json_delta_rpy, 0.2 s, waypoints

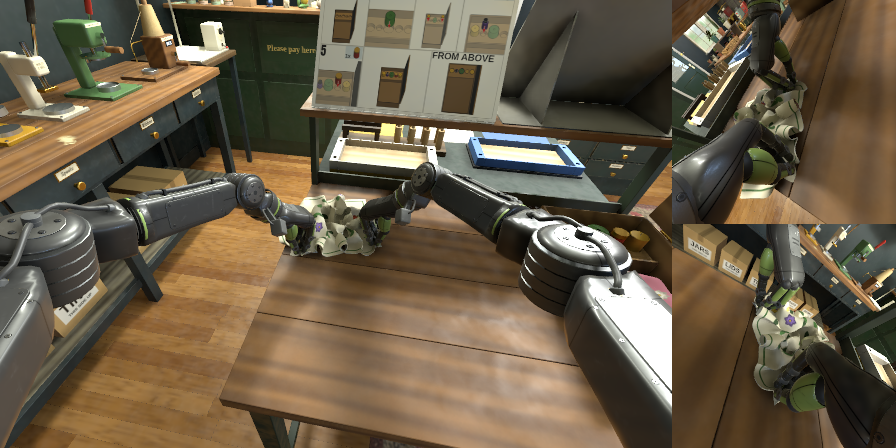R 666 -76 15, 0 -2 -100, 50 86 -1, 0, tips 14 38 125, 21 49 125, 4 47 126, -12 47 122, -28 49 109. L 635 100 16, 1 1 -100, -59 81 0, 0, tips 14 -38 126, 21 -54 126, 4 -51 126, -13 -48 122, -28 -52 109. Base. Head 0 40. Camera 106 25 538, 76 -1 -64, 0 -100 2

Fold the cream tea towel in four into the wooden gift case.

{"right": {"position": {"x": 0.1, "y": 0.1, "z": -5.1}, "rotation": {"roll": 0.1, "pitch": 0.1, "yaw": 0.0}, "thumb": {"thumb_x": 3.0, "thumb_y": 25.4, "thumb_z": -9.5}, "index": {"index_x": -1.5, "index_y": -10.7, "index_z": -4.9}, "middle": {"middle_x": 1.0, "middle_y": -6.0, "middle_z": -3.6}, "ring": {"ring_x": 0.0, "ring_y": 0.4, "ring_z": -0.1}, "little": {"little_x": 0.2, "little_y": 0.5, "little_z": -0.1}}, "left": {"position": {"x": -1.1, "y": 1.3, "z": -6.1}, "rotation": {"roll": 0.4, "pitch": 0.4, "yaw": -0.1}, "thumb": {"thumb_x": 2.5, "thumb_y": -22.0, "thumb_z": -8.5}, "index": {"index_x": -0.5, "index_y": 11.1, "index_z": -4.0}, "middle": {"middle_x": 0.5, "middle_y": 6.4, "middle_z": -3.5}, "ring": {"ring_x": 0.1, "ring_y": 0.4, "ring_z": -0.2}, "little": {"little_x": 0.0, "little_y": 3.1, "little_z": -0.1}}, "base": {"forward": 0.0, "left": 0.1, "turn_left": 0.0}}
